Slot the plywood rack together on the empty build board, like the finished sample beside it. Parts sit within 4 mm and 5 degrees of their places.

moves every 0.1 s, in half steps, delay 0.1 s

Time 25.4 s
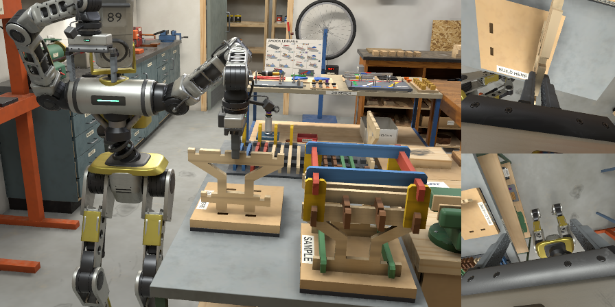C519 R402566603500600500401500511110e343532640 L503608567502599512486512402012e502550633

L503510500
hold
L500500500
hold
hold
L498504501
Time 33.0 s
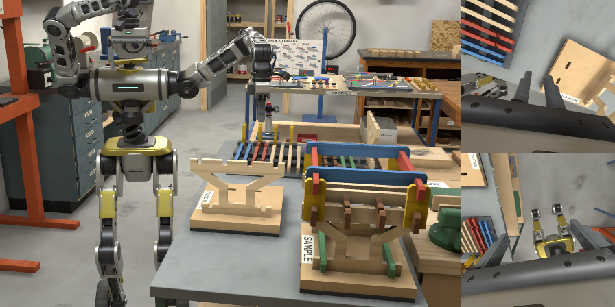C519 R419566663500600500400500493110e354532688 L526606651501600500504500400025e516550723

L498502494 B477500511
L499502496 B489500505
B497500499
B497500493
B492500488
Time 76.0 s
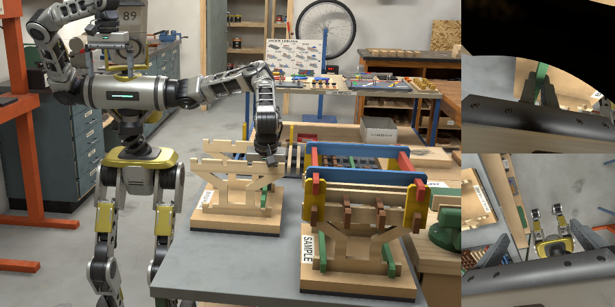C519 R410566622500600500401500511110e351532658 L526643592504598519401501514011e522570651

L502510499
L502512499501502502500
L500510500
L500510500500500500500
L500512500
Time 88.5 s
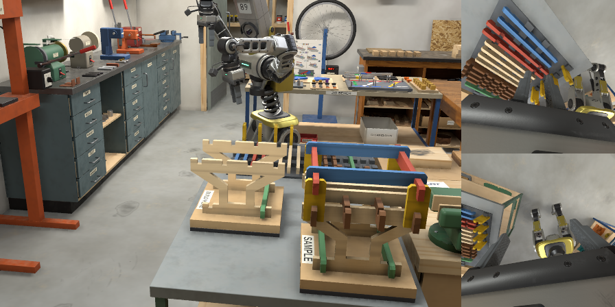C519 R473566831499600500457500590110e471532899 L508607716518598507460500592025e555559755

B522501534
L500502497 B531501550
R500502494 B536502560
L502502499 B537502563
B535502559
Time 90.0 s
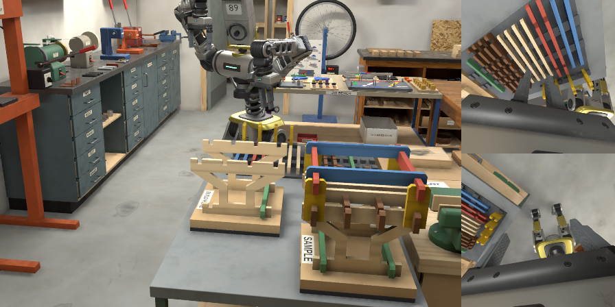C519 R467566797500600500432500574110e446532863 L534607697515598513435500576025e568559749

L553526507497486503500
L576538508494482502500
L584542509494478502500
L589544511495476504500
L586542510496478501500
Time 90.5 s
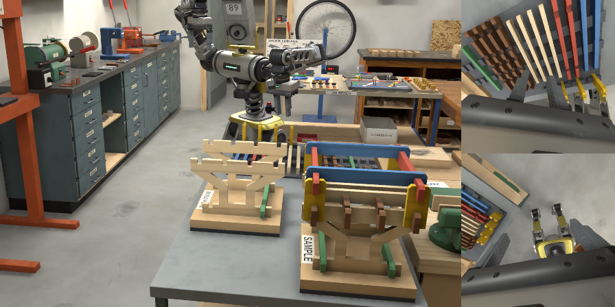C519 R467566797500600500432500574110e446532863 L554616699510599510423501563033e589570753

L559532507497486500500
L532518504498492501500
L521510503500494500500e514546501
L521508503499496498500e510546499
L518510503499496498500e510522505
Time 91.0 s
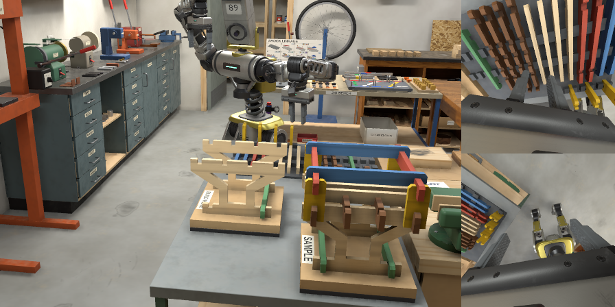C519 R467566797500600500432500574110e446532863 L564622700508599510417501556033e596582755

L514508501e510492512
L520506501498494501500e514472517
L524508503498494501500e516474518
L524512503498494501500
L539522506498490501500
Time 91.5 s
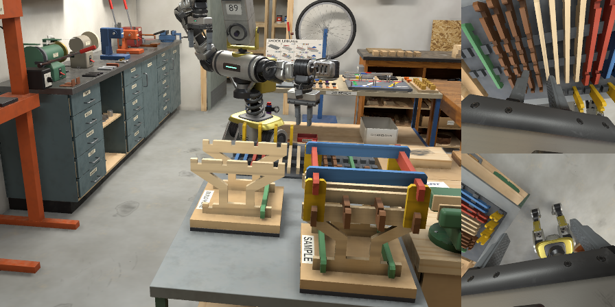C519 R467566797500600500432500574110e446532863 L570624701507599508415502553033e600582758

L562530507496484501500
L577538510496480501500
L586542510497478503500
L591544511495478504500
L591546511494478502500
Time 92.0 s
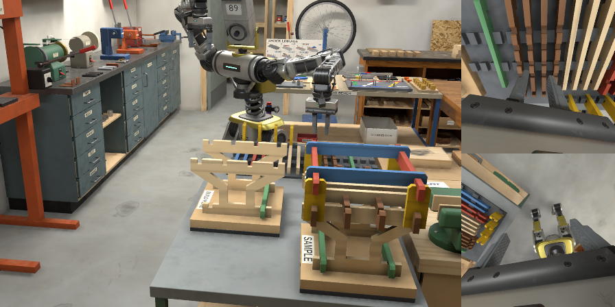C519 R467566797500600500432500574110e446532863 L591635703503600505407501536033e607572769

L591546511494476502500
L591544511494476502500
L583540510496480501500
L565532508496484501500
L544522505497488500500
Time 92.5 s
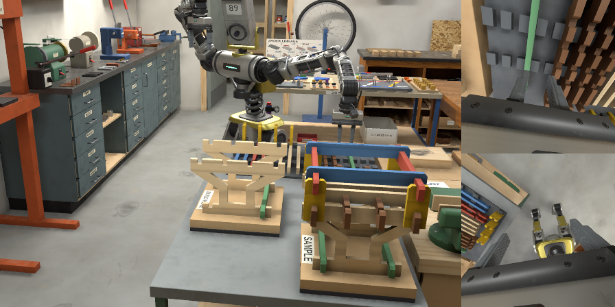C519 R467566797500600500432500574110e446532863 L612645705500600501402500518033e611571774

L521510503
L504502502500500500500
hold
hold
L498508483509500498492
L497516466516500497500
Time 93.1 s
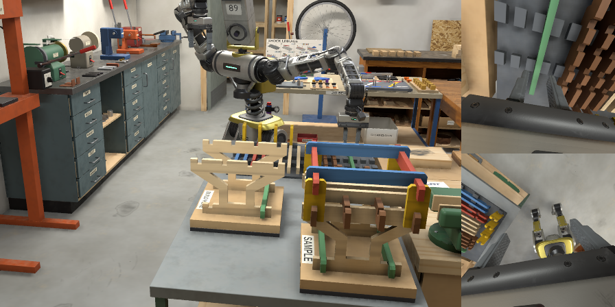C519 R467566797500600500432500574110e446532863 L616647705500600501401500514033e610574772

L494524460521502497500
L497524463521500497500
L498530473516500497500
L500538482510500499500
L501538489504498499500
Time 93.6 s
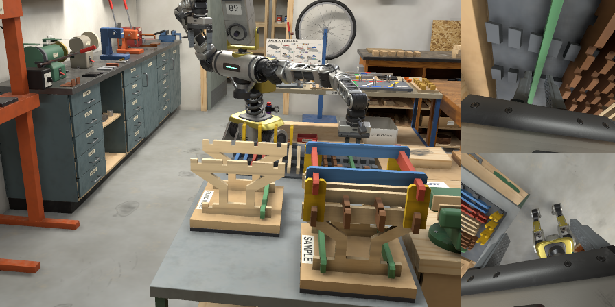C519 R467566797500600500432500574110e446532863 L615653697502599517401500515025e601589758

L500534497
L501518502
hold
hold
L500500497500500500475
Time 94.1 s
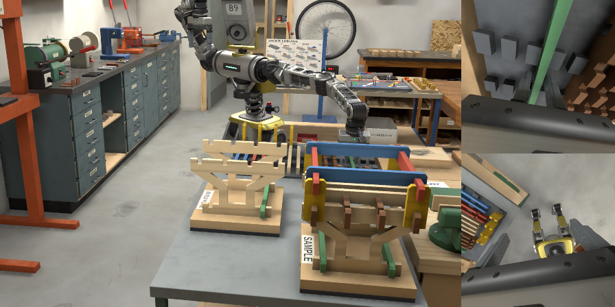C519 R467566797500600500432500574110e446532863 L615660696503598519401500514025e597595755

hold
hold
hold
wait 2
L500478500
L500452500
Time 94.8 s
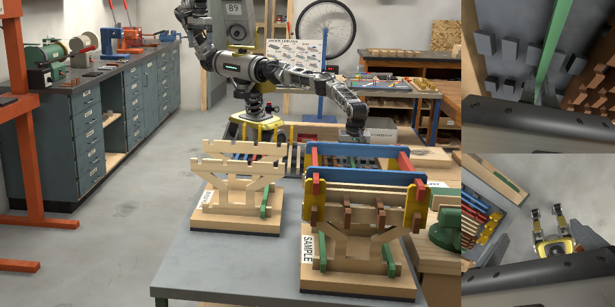C519 R467566797500600500432500574110e446532863 L615660695503598519401500514011e597596754

L501434502
L498428501
L500436500
L500454500
L500478500
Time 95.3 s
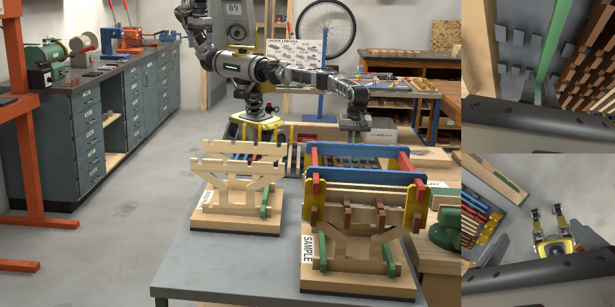C519 R467566797500600500432500574110e446532863 L615643695502598519401500514011e598592755

hold
L500500500
hold
L500498500
R500490500e500488500 L500488500e500488500
R500472500e500472500 L500474500e500470500
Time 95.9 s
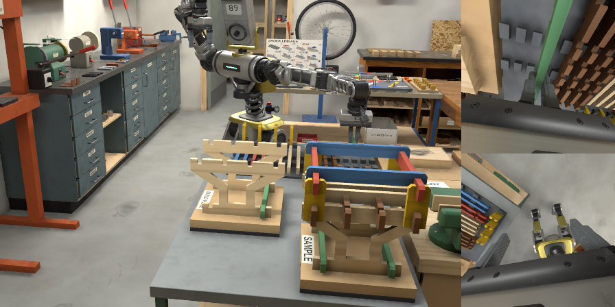C519 R467566797500600500432500574110e446532863 L615641695503598519401500514011e598592755

R500460500e500460500 L501460502e500460500
R500456500e500458500 L500454500e499460498
R500460500e500458500 L500458500e500460500
R500470500e498466501 L500472500e500466500
Le500482500
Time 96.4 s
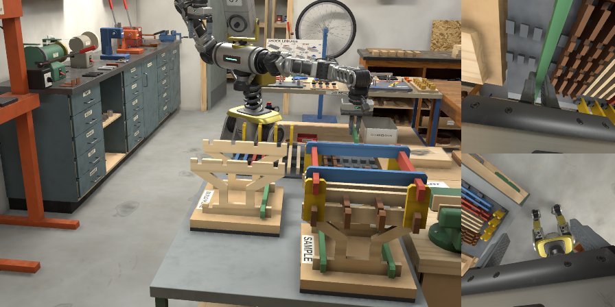C519 R467555797500600500432500574110e446521863 L615629695503598519401500514011e598580755

hold
hold
hold
hold
B500500499
B500500495
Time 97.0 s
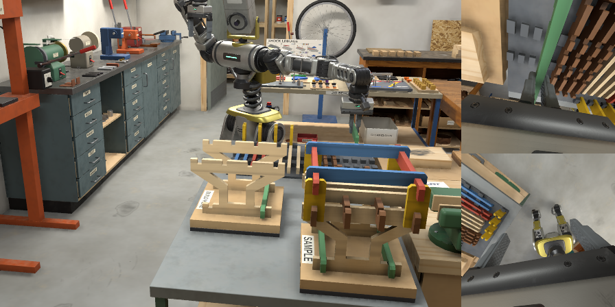C519 R467554797500600500432500574110e446520863 L615629695502598519401500514011e598580755

B500500487
B500500477
L497498500 B500500468
R498500501 B500500460
R498500501 L497500500 B500500452
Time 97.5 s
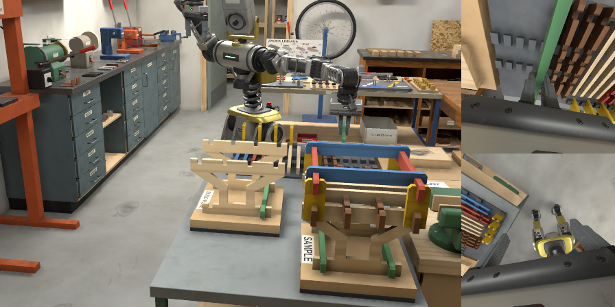C519 R462554801500600500438500579110e446520868 L601629688504598519402500522011e591580751

L497500500 B500500445
B500500438
L499500498500502500500 B500500433
R498500501 B500500428
B500500425
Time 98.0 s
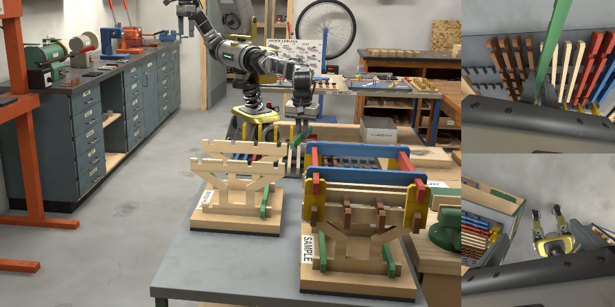C519 R448554819500600500461500592110e451520888 L554629674509598517412500547011e558580736

L498498501 B500500422
B500500420
B500500419
B500500420
B500500421
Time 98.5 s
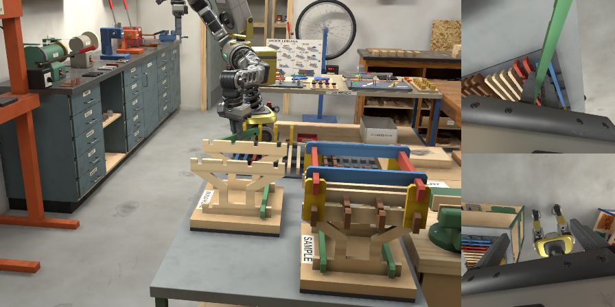C519 R439554841500600500487500599110e459520905 L501629673513598514428500569011e526580731

B500500423
B500500427
B500500432
B500500437
B500500442
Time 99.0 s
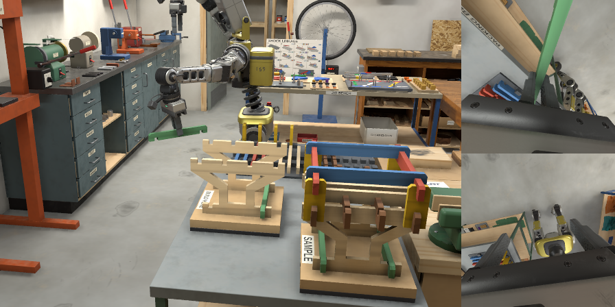C519 R437554865500600500515500599110e474520921 L449629686517598510450500586011e489580735

L502500499 B500500449
B500500457
B500500466
R500500497 L502500499 B500500474
B500500483
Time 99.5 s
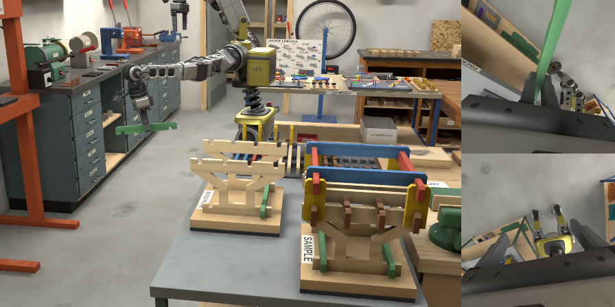C519 R438554880500600500532500595110e486520929 L420629701518598507466500594011e464580744

L503500497500498500500 B500500492
B501500500
B504500506
B508500512
B512500518
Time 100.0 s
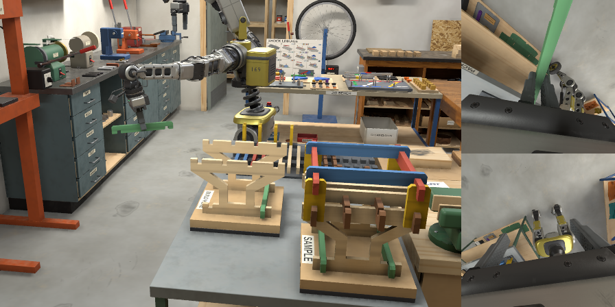C519 R437554880500600500532500595110e484520930 L419629701518598507465500594011e463580745

B515500524
R499500498 L502500499 B519500529
B523501535
B526501540
B529501545
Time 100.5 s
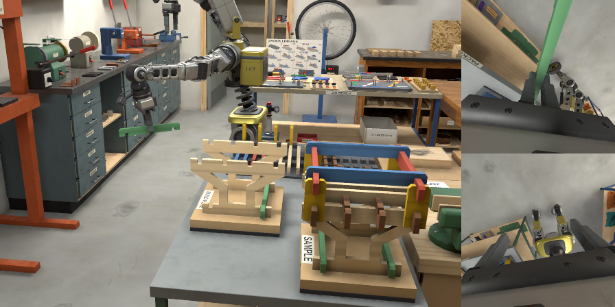C519 R426554874500600500522500598110e471520928 L427629694517598509455500589011e466580743

B532501549
B535502554
L500500500 B538502559
R500500497 L502500499 B541503563
B543503567
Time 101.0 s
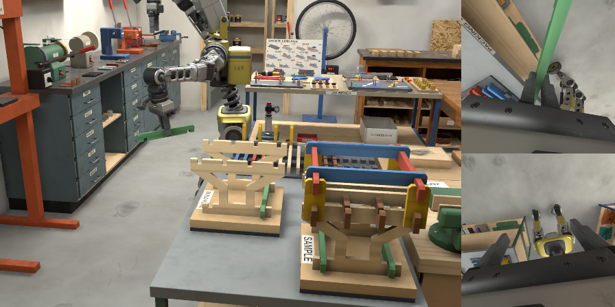C519 R406554856500600500499500600110e434521919 L448629682515598512436500577011e475580737

B545503570
B547503573
B549503576
B551503578
L503502500 B552504580
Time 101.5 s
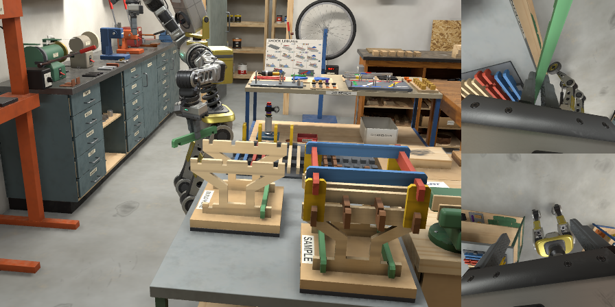C519 R388554832500600500474500597110e404520903 L472629674511598516419500558011e484580735

B553504582
L502500499 B554504584
B555504585
B555505585
B555505585
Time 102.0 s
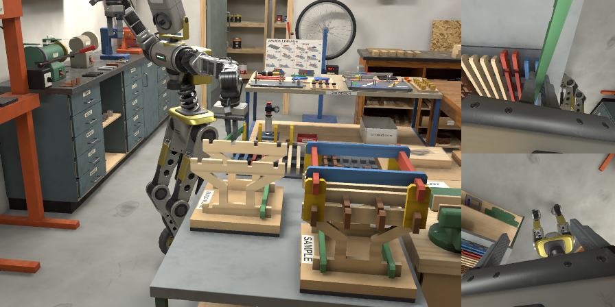C519 R375554797500600500445500584110e368520869 L505629673506598518405500530011e497580735

B554504584
B554504584
B553504583
B553504582
B552504579
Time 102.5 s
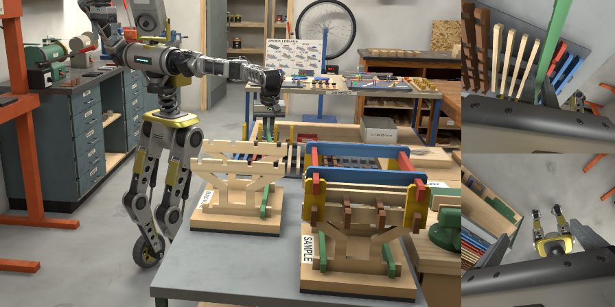C519 R374554759500600500421500562110e345520825 L537629683499598519400500498011e509580739

B550504577
B548503575
B546503572
B544503569
L499500498 B542503565
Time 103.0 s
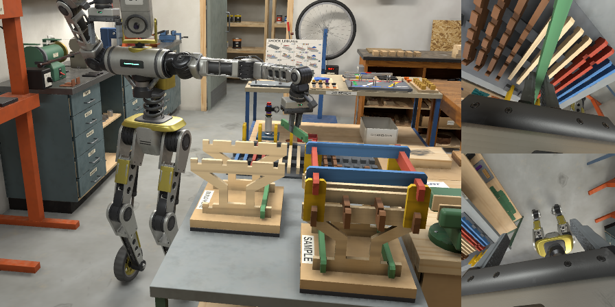C519 R384554726500600500407500537110e336520780 L561629700494598518405500470011e519580745

B540502561
B537502557
B534501552
B530501547
B527501543
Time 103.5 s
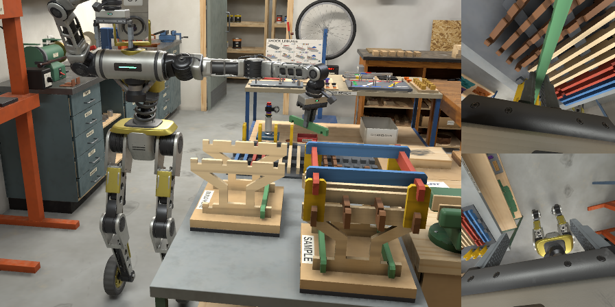C519 R398554702500600500401500514110e340520740 L577629718490598516415500448011e526580753

R498500501 B524501538
L500500500 B521501532
L499500498 B518501527
B514500521
B510500516
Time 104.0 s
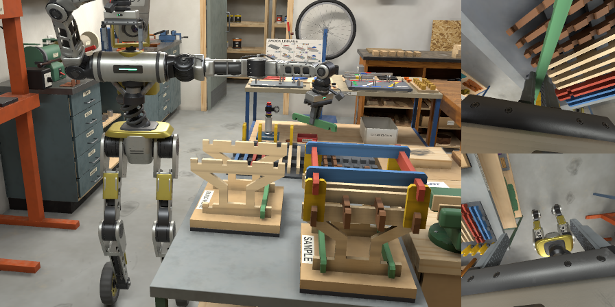C519 R407555691500600500400500502110e345520722 L583630728488598515421500438011e528580757

L499498498 B506500510
R498498501
hold
hold
hold
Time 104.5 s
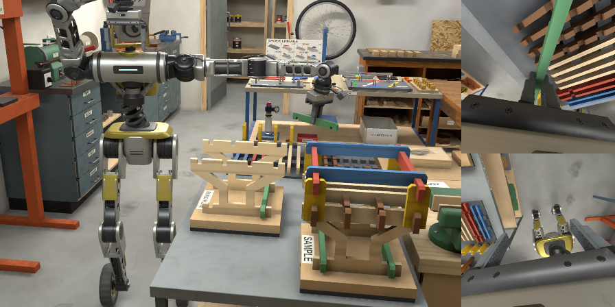C519 R409554690500600500400500501110e346520720 L584629730488598515422500437011e528580758

hold
hold
B506500509
B518500525
B531501543
L502502499 B540502555
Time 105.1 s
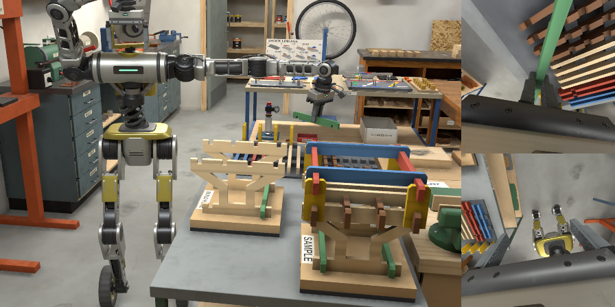C519 R414554685500600500400500494110e350520709 L586629736487598514427500432011e529580760

R503502497 B544503560
B542502558
B536502550
B525501535
B512500516
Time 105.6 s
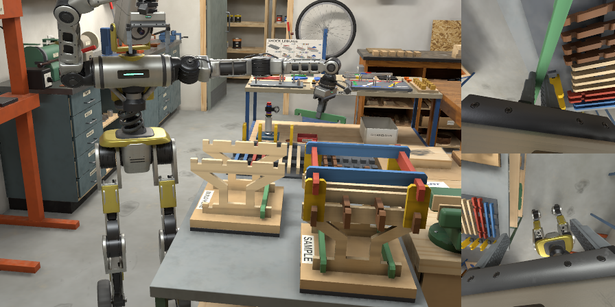C519 R433554669500600500403500475110e364520684 L593629752484598511441500419011e531580765

R497498503 L499498498 B505500496
B509500478
B519499462
L501502492 B529499449
R498502494 B535498439
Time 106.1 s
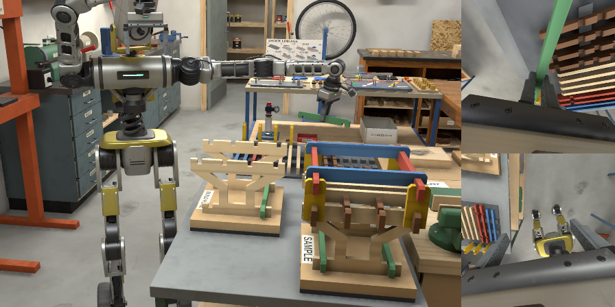C519 R430554661500600500402500481110e364520678 L594629732485598512436500423011e534580754

L499500496 B537498434
R497500500 B537498434
B534498438
B529498448
B522499461
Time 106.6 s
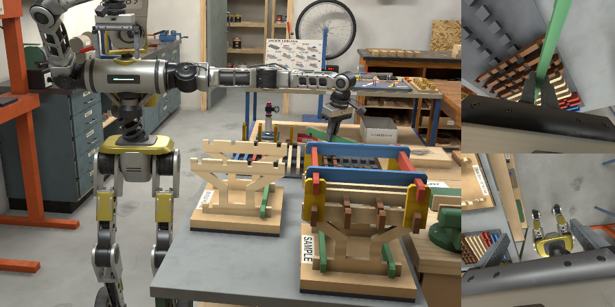C519 R409555635500600500400500507110e349520669 L586630662489598516418500442011e533580694

R501498504 L502498506 B513500477
hold
R504498505 L504500507
hold
hold
